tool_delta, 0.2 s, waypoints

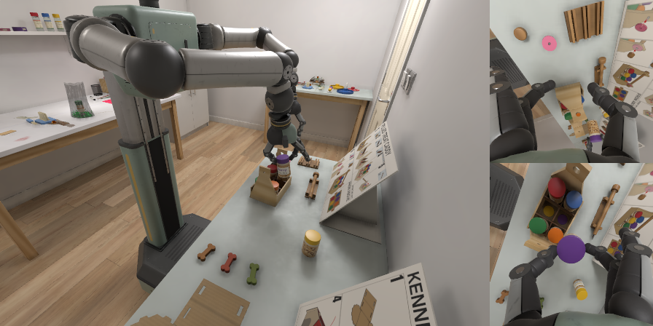R 138 371 656, 18 95 26, 98 -21 7, 38, tips 0 -29 145, 23 79 145, 0 27 147, -23 80 145. L 226 397 941, 11 94 -31, 74 -29 -61, 51, tips 0 36 145, 23 -100 132, 0 -33 146, -23 -99 132. Base. Camera 566, 1 51 86, 100 -2 0

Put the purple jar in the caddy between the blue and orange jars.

R536500535501503566485t500509498i500500500m500487496r500500500 L500500500500500500501t500501500i500496496r500495495 B500500500
